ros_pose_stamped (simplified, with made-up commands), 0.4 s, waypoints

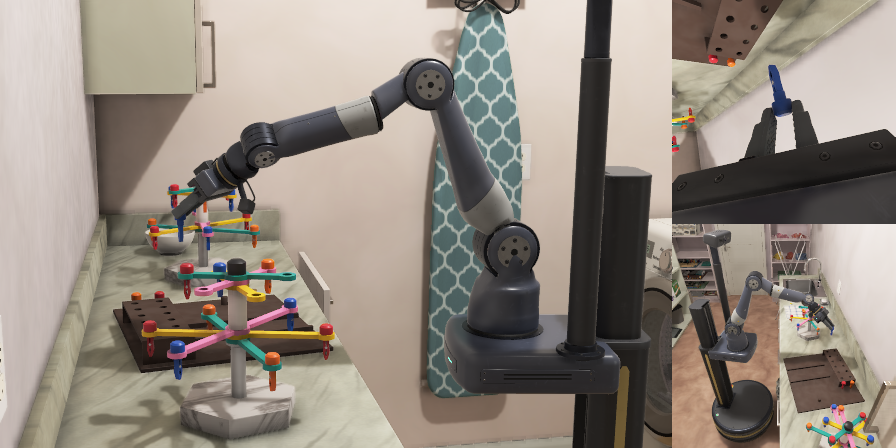R 709 -6 302, 73 -28 -62, 37 93 2, 21. Base. Camera 400 1821 633, 0 -98 -19, -100 0 0
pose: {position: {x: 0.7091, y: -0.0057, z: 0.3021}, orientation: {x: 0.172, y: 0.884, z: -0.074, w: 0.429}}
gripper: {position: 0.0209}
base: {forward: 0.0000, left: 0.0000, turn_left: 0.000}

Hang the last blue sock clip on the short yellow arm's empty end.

pose: {position: {x: 0.6475, y: 0.1267, z: 0.3430}, orientation: {x: 0.174, y: 0.884, z: -0.075, w: 0.428}}
gripper: {position: 0.0000}
base: {forward: 0.0000, left: 0.0001, turn_left: 0.000}
